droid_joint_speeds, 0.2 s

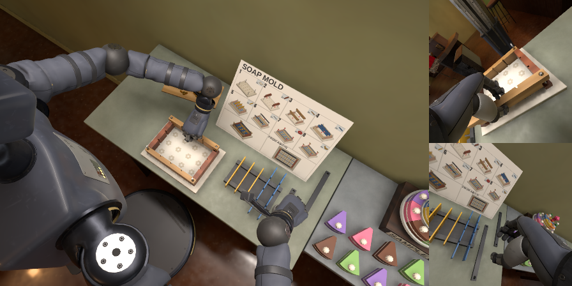R joints 69 88 -94 124 -139 45 -122, 440 -371 199, 0 0 -100, 100 0 0, 36, tips 15 21 125, 21 73 125, 4 72 125, -12 73 122, -27 75 109. L joints 58 15 -82 68 94 -92 -116, 433 40 80, 2 -3 -100, 98 22 1, 13, tips 15 -31 125, 24 -59 125, 7 -58 125, -10 -43 56, -22 -42 51. Torso joints 880. Base. Camera 200 -334 1054, 25 28 -93, 75 -66 1

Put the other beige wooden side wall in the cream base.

[0.00, 0.00, 0.00, 0.00, 0.00, 0.00, 0.00, 0.62, 0.000, 0.000, 0.000, 0.000, 0.000, 0.000, 0.000, 0.000, 0.000, 0.000, 0.000, 0.000, 0.000, 0.000, 0.000, -0.02, -0.01, 0.00, -0.05, -0.01, 0.01, -0.04, 1.00, 0.000, 0.000, 0.000, 0.000, 0.000, 0.000, 0.000, 0.000, 0.000, 0.000, 0.000, 0.000, 0.000, 0.000, 0.000, 0.000, 0.000, 0.000, 0.00]
